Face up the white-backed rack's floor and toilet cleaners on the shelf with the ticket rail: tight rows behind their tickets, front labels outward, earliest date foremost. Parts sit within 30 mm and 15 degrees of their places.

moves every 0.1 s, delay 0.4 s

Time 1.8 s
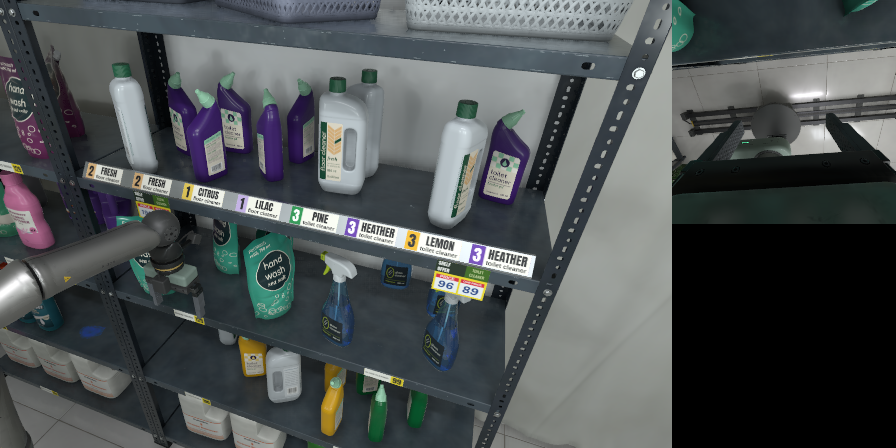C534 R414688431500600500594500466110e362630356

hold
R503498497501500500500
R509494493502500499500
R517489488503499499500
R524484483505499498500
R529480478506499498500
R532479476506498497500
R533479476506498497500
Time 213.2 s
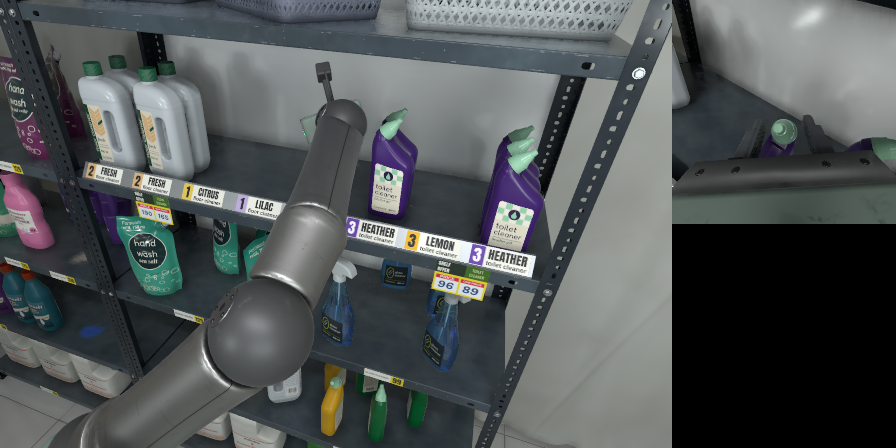C534 R500578461489529595593469521051e487583319

R502494485
R502494480
R501494478
R501494480497504502500
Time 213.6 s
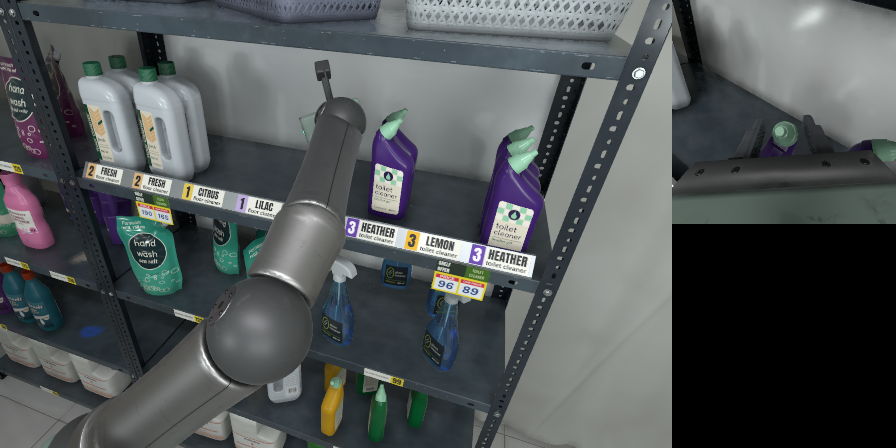C534 R499577461488529595593469521051e487582319

R501495485494508504500
R498498493491511506500
R500501498490513507500
R500502501490514507500
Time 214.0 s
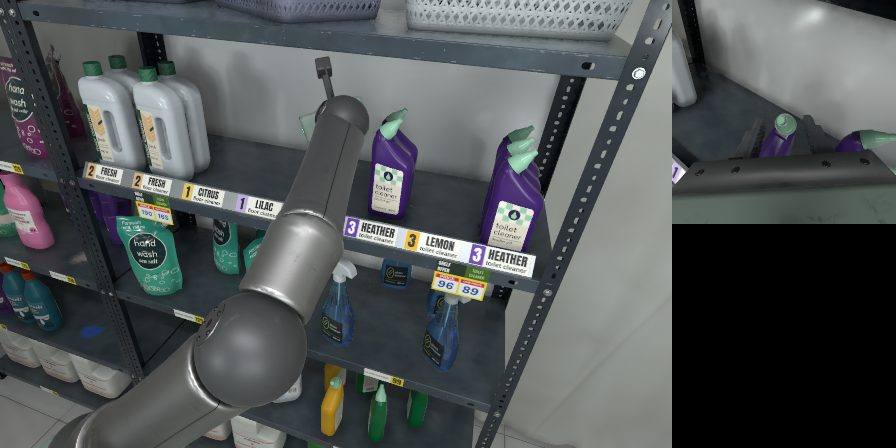C534 R500574453489529595593469521051e485582313

R500502502491514507500
R499502504492514507500
R499502504492514507500
R499503505493515507500
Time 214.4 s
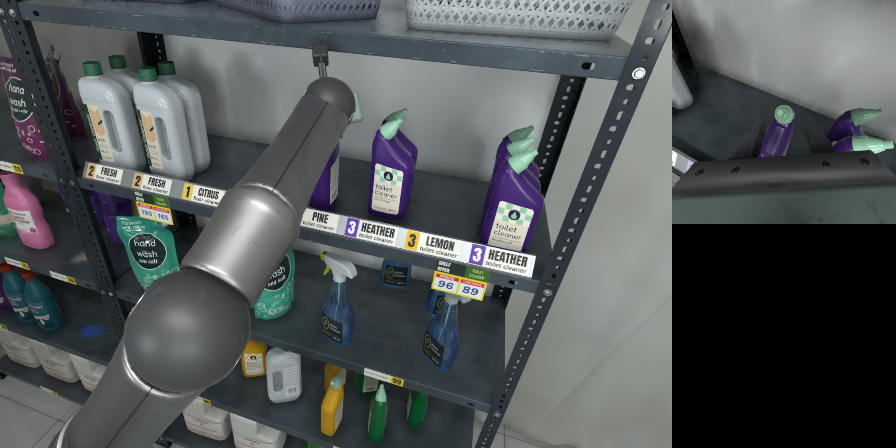C534 R500573448501541591597479509051e472572312

R499504505494516508500
R499503504495516508500
R500503503497516507500
R499503503498516506500
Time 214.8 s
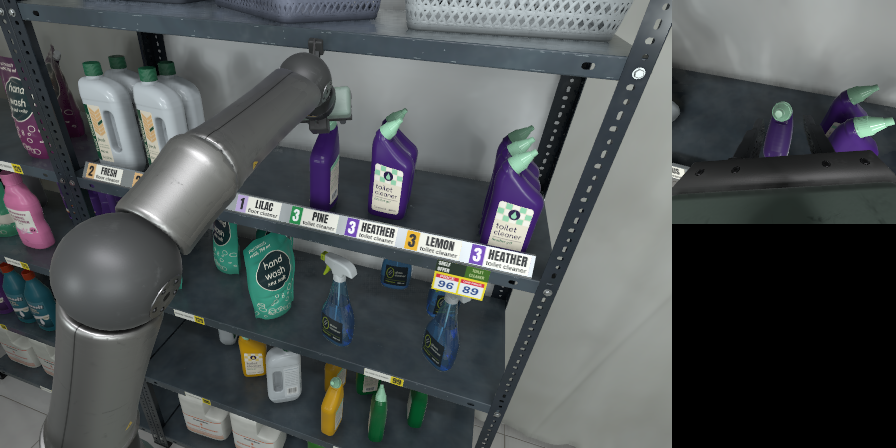C534 R500574450515553583599489489051e456564320

R498503503498517506500
R498503502499517506500
R498504501501517506500
R498503501502517505500
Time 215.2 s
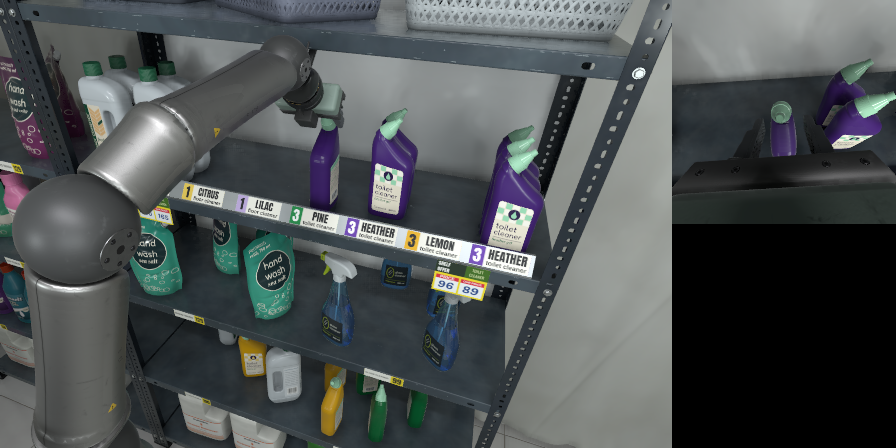C534 R500576452528562573594499466051e444561330

R497503502502517505500
R497503501504518504500
R496502500505518503500
R495500501505517502500
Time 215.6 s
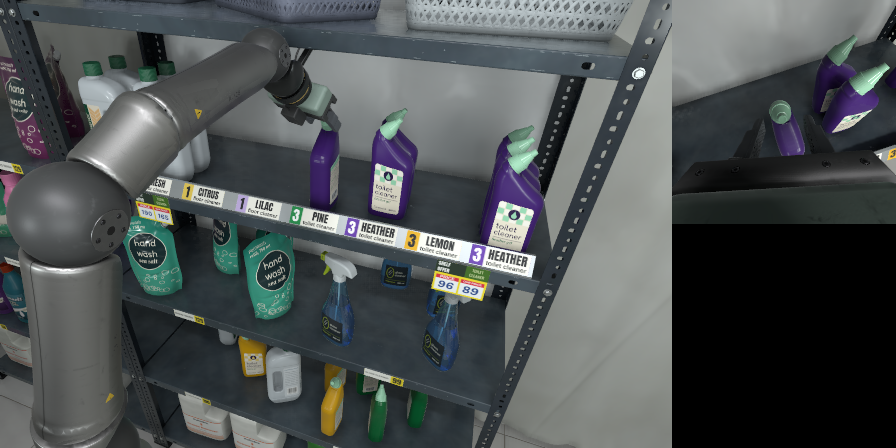C534 R499577452540566564581507442051e441560334

R496500502506517502500
R495499502507517501500
R493498502508516500500
R494497502508516499500
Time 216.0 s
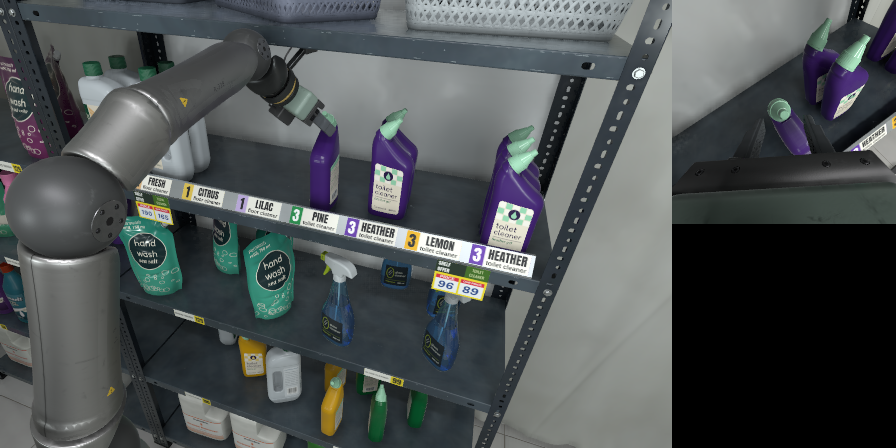C534 R497578453552566555562515423051e438560337

R494496502509516498500
R494495502510515497500
R493495501510514497500
R493494499510514496500
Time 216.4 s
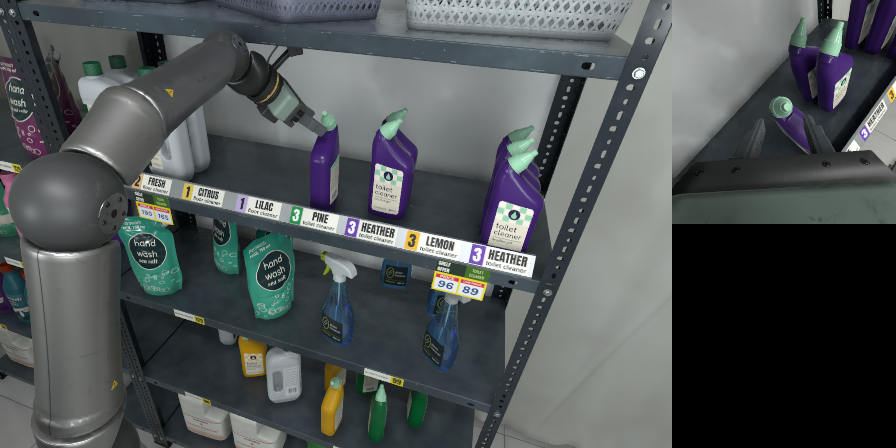C534 R495578454564561547541525412051e438560340

R493493498510514494511
R493493498510513494500
R493494497510511494500
R494495497508508495500
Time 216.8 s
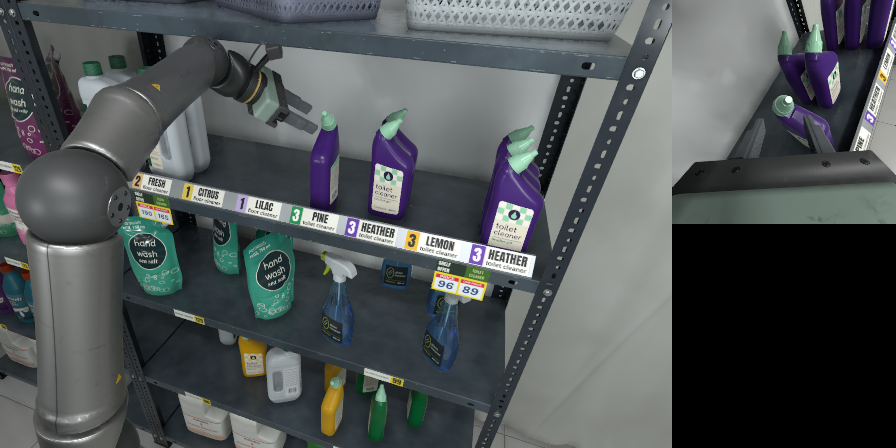C534 R492576454575553539520537410051e437561343

R496496498506505496500
R499498499503503498500
hold
hold
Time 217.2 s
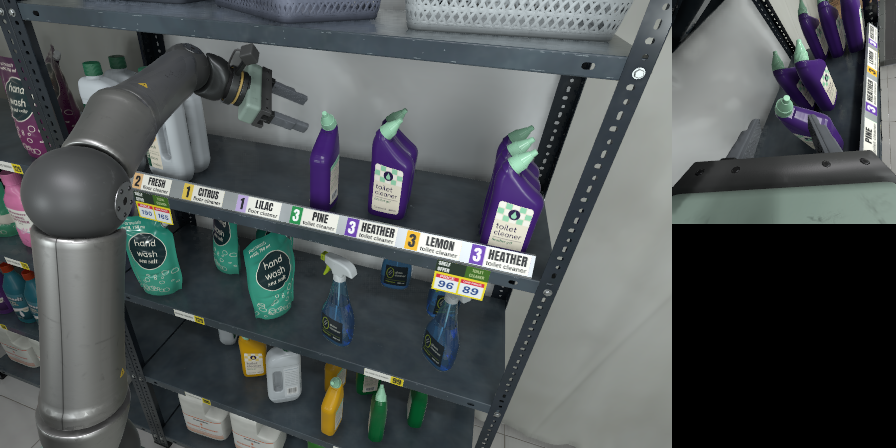C534 R489573453586541531507551414062e436561345

hold
hold
hold
R500501500
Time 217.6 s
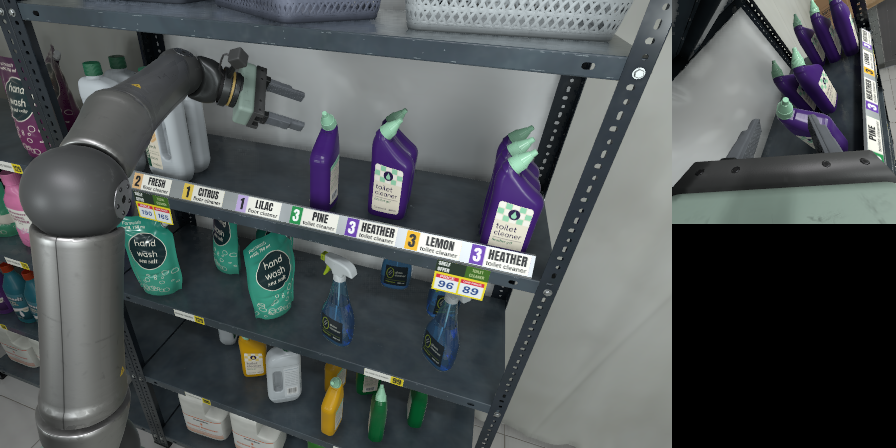C534 R488572452589536528504555417062e436561346

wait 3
R509502502
R519505504e512503505
R526508505500501500500
R528509506
R523509507
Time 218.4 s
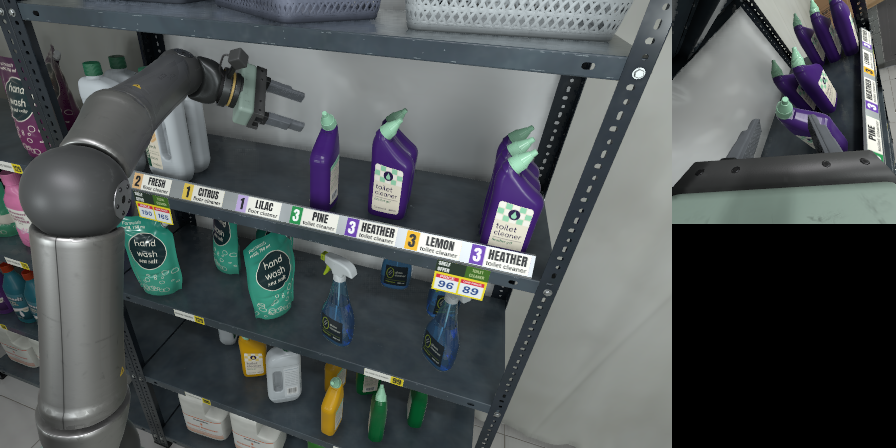C534 R488572452589536528504555417062e436561346

R518509506
R510506504
R504504503
hold
